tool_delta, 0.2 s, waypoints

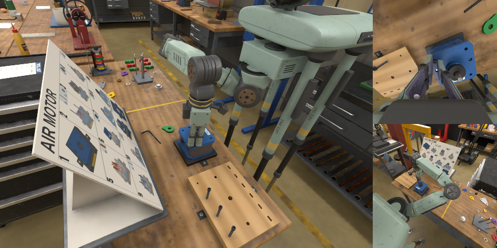R 58 444 454, 0 100 0, -7 0 100, 9. Base. Camera 524, 4 64 77, 100 -7 0

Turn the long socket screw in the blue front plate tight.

R501496499500500560497 B500500500
